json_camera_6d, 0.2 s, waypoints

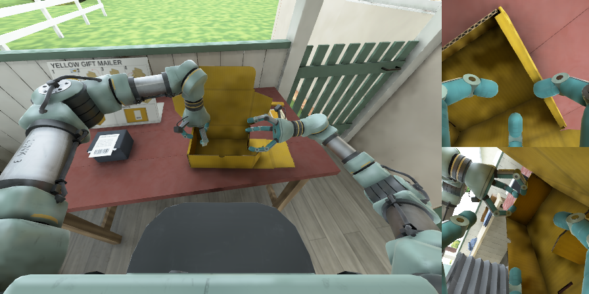R 113 -52 570, -99 9 8, 12 66 74, 102, tips 0 -60 147, 50 30 147, -51 29 147. L -86 -34 600, -1 66 75, -100 -2 1, 45, tips 0 31 131, 26 -15 132, -26 -15 132. Base. Head 0 49. Camera 513, 0 -66 -75
{"right": {"position": [0.113, -0.052, 0.570], "rotation": [-0.015, -0.747, 0.665, 0.124, 0.658, 0.742], "gripper": 0.102, "thumb": [0.000, -0.060, 0.147], "index": [0.050, 0.030, 0.147], "middle": [-0.051, 0.029, 0.147]}, "left": {"position": [-0.086, -0.034, 0.600], "rotation": [-0.023, 0.752, -0.659, -1.000, -0.021, 0.011], "gripper": 0.045, "thumb": [0.000, 0.031, 0.131], "index": [0.026, -0.015, 0.132], "middle": [-0.026, -0.015, 0.132]}, "base": [0.000, 0.000, 0.000], "head": [0.000, 0.851]}

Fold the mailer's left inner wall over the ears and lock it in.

{"right": {"position": [0.112, -0.055, 0.568], "rotation": [0.007, -0.752, 0.659, 0.121, 0.654, 0.746], "gripper": 0.117, "thumb": [0.000, -0.060, 0.147], "index": [0.057, 0.041, 0.145], "middle": [-0.055, 0.044, 0.145]}, "left": {"position": [-0.084, -0.030, 0.605], "rotation": [-0.025, 0.749, -0.662, -1.000, -0.021, 0.014], "gripper": 0.046, "thumb": [0.000, 0.031, 0.132], "index": [0.027, -0.015, 0.132], "middle": [-0.027, -0.015, 0.132]}, "base": [0.000, 0.000, 0.000], "head": [0.000, 0.849]}
